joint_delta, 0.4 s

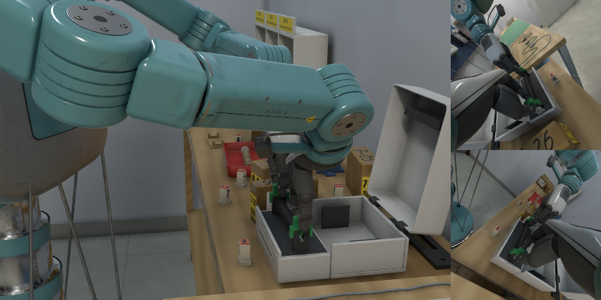R joints 70 14 -80 56 103 -65 -75, 504 -24 98, 0 1 -100, -27 96 1, 3, tips 14 35 125, 18 60 126, 7 45 62. L joints 53 41 -70 101 62 -48 -8, 457 98 96, 1 -2 -100, -47 88 -2, 4, tips 14 -33 124, 16 -58 126, 7 -45 63. Torso joints 335. Base. Camera 554 -715 422, -22 93 -30, 97 22 -2

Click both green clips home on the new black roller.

R509508502520499493516511t500492499i497506499m500498507 L509504505513504486508510t501505499i499492500m500501507 B500500500
